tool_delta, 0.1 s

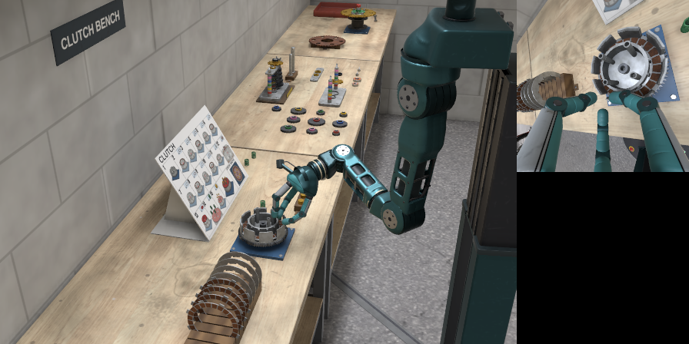R 48 938 1485, -56 78 -26, 70 62 36, 23, tips 0 -19 152, 17 10 152, -17 10 152. Base. Camera 1905, -1 47 88, 100 2 0

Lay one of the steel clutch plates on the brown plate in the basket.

R459463519502503504499i500500500m500500500 B500500500
